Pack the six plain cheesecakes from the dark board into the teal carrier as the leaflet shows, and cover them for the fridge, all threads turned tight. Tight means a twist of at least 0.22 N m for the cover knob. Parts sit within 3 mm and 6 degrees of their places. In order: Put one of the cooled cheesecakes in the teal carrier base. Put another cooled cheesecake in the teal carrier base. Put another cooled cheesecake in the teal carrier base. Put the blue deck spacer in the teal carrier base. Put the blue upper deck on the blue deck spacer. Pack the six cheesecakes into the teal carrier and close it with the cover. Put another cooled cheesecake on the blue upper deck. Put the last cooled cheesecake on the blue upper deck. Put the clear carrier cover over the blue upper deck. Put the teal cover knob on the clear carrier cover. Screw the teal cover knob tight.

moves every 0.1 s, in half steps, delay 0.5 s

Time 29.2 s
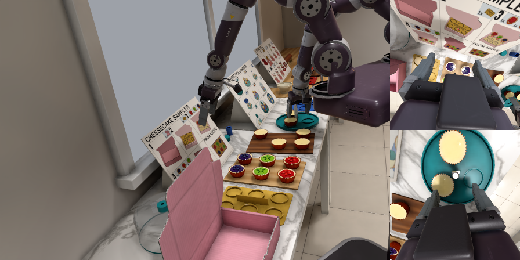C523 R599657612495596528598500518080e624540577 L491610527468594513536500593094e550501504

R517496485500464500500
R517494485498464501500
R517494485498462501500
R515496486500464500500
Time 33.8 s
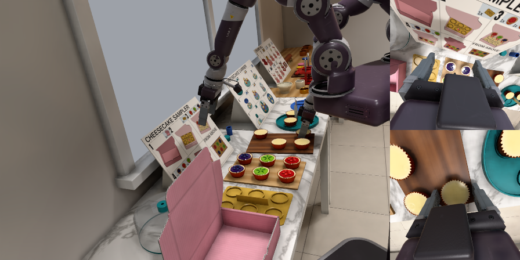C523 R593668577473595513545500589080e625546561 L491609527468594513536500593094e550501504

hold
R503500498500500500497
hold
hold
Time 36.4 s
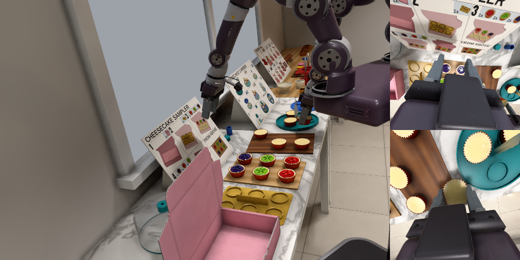C523 R599655590475595518559501581050e633535567 L494610540469593519552500586052e551502509

R517502529501508502500 L525524590505536501500
R510500508 L525534590505534501500
Re505502497 L524542588505534501500
Re505504492 L524550583505534501500
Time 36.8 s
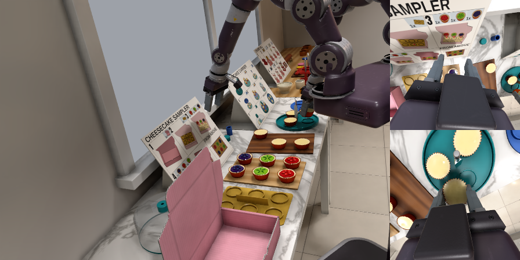C523 R608655610480595522576500565050e637536578 L499610560473592528572500569052e552506517

Re503506493 L522556580505532501500
Re503506493 L522562576505530501500
Re503506493 L520568572505528501500
Re503506493 L519572568505526501500
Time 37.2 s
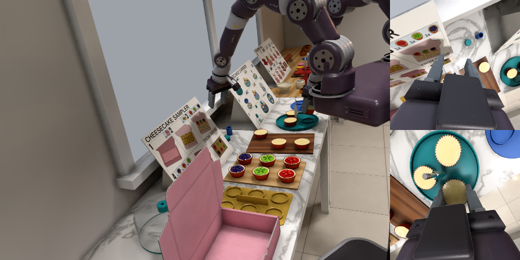C523 R612656618482595524580500560050e639537583 L505616580480591536588500548052e551513527

Re503506493 L519570563507524500500
Re503506493 L518564557507522500500
Re503506493 L513548546505518501500
Re503506493 L509534532504512502500
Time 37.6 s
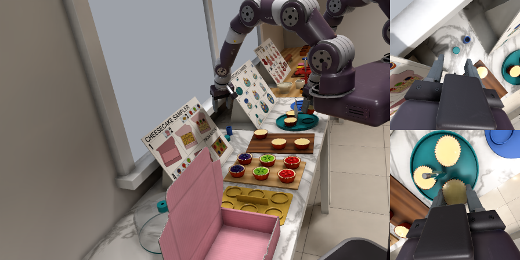C523 R612655618481595524580500560050e639537582 L509629598489590542597500525052e548528537

Re503506493 L505516516503506501500
Re503506493 L502502503503502501500
Re503506493
Re503506493
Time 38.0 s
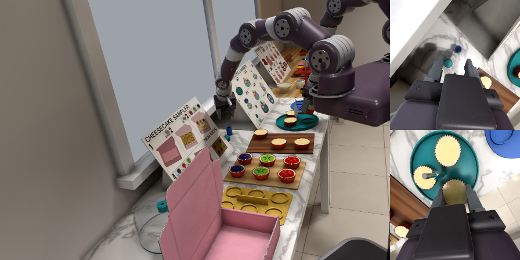C523 R612656618481595524580500560050e639537582 L513644612497589546600500507052e547547545

Re503506493
Re503506493 L502500499
R499498498e503506493 Le499502503
hold
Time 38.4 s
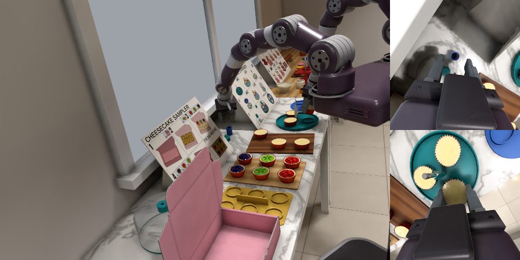C523 R612656618481595524580500560050e639537582 L514649617500588547600500501052e547553547

hold
hold
hold
hold
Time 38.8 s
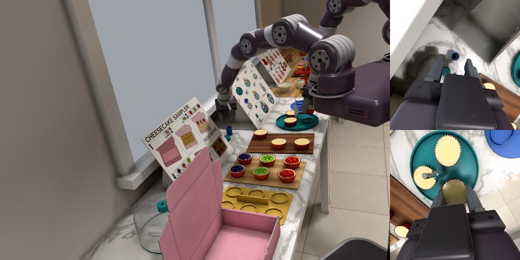C523 R612656618481595524580500560050e639537583 L514649617499588547600500501052e547553547

R499516498
R499532498
R498538501e484534516
R500538500
R500530500
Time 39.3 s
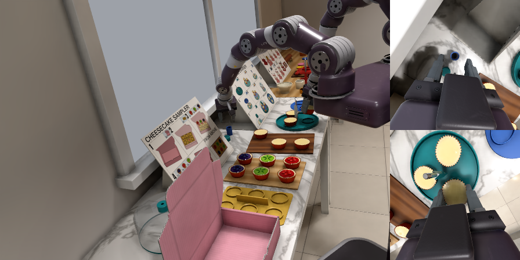C523 R612656617481595524580500560050e640537582 L514649617499588547600500501052e547553547

R502520499
R503510498
R502502496500500500519
hold
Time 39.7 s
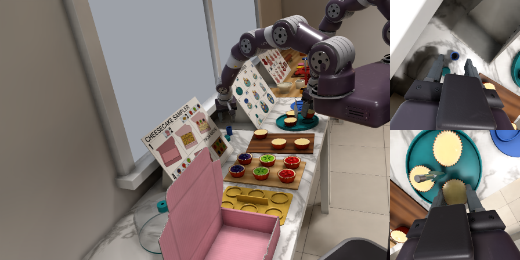C523 R612662618482595524580501560050e638542584 L514649617499588547600500501052e547553547

hold
hold
hold
hold
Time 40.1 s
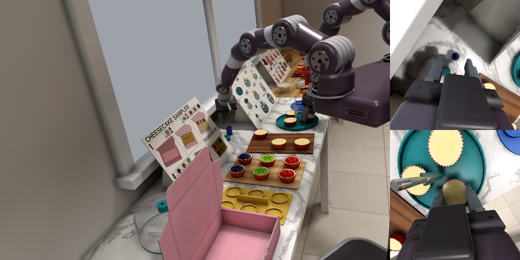C523 R611667618481595524580501560050e637547585 L514649617499588547600500501052e547553547

R502476503 L502512508
R504454511502502499485 L506528518
R514450543502510499500 L506540518
R523460575501518502500 L504542511
R528472595503520501500 L501538506
R532482602503520501500 L501530502
